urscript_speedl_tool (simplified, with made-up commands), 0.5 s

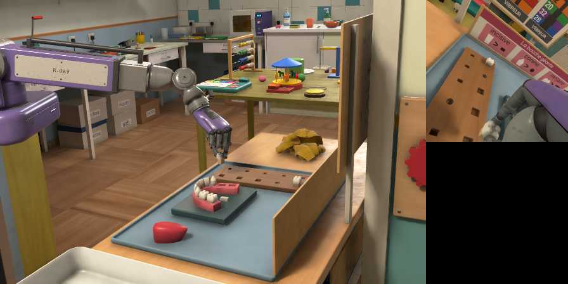R -1 450 1335, 0 100 0, 74 0 -67, 0, tips 15 33 121, 16 63 122, 7 32 73, -8 28 66, -17 31 57. Base. Camera 539, -1 30 95, 100 5 0

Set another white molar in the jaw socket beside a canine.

speedl(in_tool([-0.060, 0.060, -0.034, 0.00, -0.01, 0.72]), a=5)
rq_move(255)
set_thumb([0.000, 0.000, 0.000])
set_index([0.000, 0.000, 0.000])
set_middle([0.000, 0.001, -0.005])
set_ring([0.000, 0.001, -0.004])
set_little([0.000, 0.000, 0.000])
set_base([0.000, 0.000, 0.000])
